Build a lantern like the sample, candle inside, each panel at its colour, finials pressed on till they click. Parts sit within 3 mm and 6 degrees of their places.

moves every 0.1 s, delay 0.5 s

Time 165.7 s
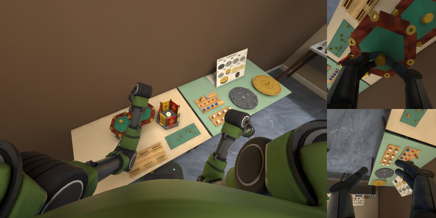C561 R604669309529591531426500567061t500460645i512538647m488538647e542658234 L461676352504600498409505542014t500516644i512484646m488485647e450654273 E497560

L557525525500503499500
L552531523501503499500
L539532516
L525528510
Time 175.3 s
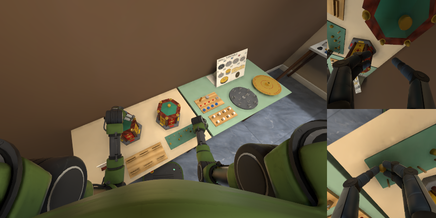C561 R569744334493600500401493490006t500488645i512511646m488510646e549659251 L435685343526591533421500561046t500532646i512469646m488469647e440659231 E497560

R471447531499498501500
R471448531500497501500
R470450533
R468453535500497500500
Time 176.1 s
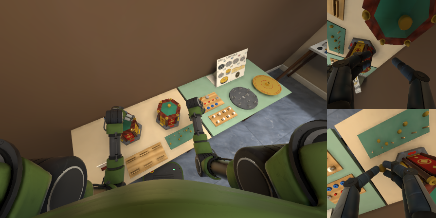C561 R554709352493600499401493486006t500488645i512511646m488510646e548658264 L435685343526591533421500561046t500532646i512469646m488469647e440659231 E497560

R461502542500497501500
R470513531
R481517520501498500500
R491514508501499500500
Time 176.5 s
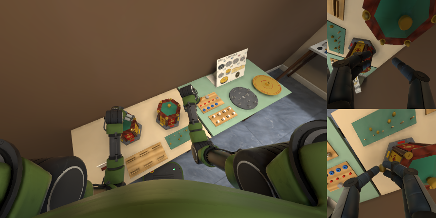C561 R542697365493600499402493483006t500488645i512511646m488510646e544654279 L435685343526591533421500561046t500532646i512469646m488469647e440659231 E497560

R497507502
hold
hold
hold
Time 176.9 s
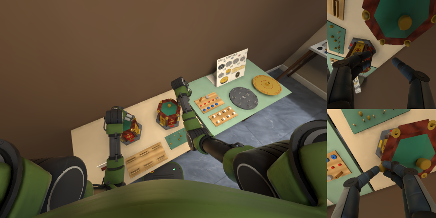C561 R531699377493600498402493480006t500488645i512511646m488510646e539648290 L435685343526591533421500561046t500532646i512469646m488469647e440658230 E497560

hold
R500501499501500501500
R500502499502500502500
R500504498503500502500
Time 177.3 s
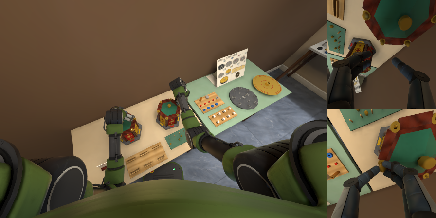C561 R530701378493600499402493479006t500488645i512511646m488510646e538648291 L435685343526591533421500561046t500532646i512469646m488469647e440658231 E497560

R500506498
R501508498
R501509499
R501509499
R500509499
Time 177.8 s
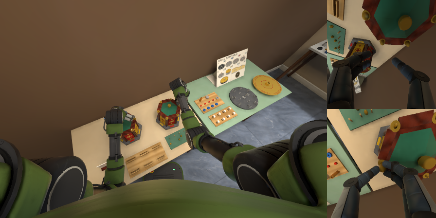C561 R530702378492600500403492479006t500488645i512511646m488510646e539649290 L435685343526591533421500561046t500532646i512469646m488469647e440658230 E497560

hold
hold
hold
hold
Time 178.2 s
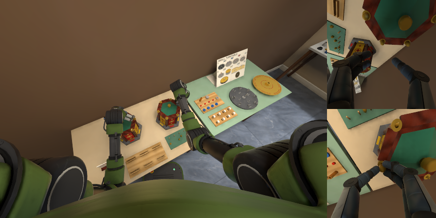C561 R530704378491600501403492479006t500488645i512511646m488510646e539649290 L435685343526591533421500561046t500532646i512469646m488469647e440659231 E497560

R500500499t500504499i500497499m500497499
Rt500499500i500499500m500499500
Rt500499500i500502500m500502500
R501499499t500497500i500503500m500503500
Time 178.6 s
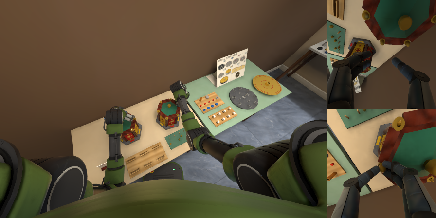C561 R530706378491600501403492479006t500488645i512511646m488510646e539649289 L435685343526591533421500561046t500532646i512469646m488469647e440659231 E497560

R501495499499500498500t500497500i500504500m500504500
R501490500498500497500t500504499i500497499m500497499
R501487500498500497500t500515494i500488496m500488496
R501488499t500524489i500480492m500480492
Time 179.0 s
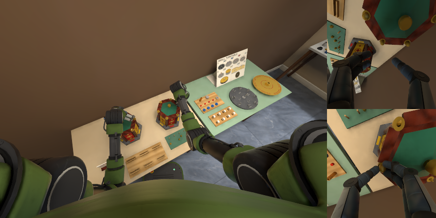C561 R530707378491600501403492479007t500487645i512511647m488511647e539649290 L435685343526591533421500561046t500532646i512469646m488469647e440658231 E497560

R501492499499500499500t500501502i500497501m500497501
R501496499t500498502i500499500m500499500
R500501499t500507497i500492497m500492497
R500506499t500520488i500483491m500483491
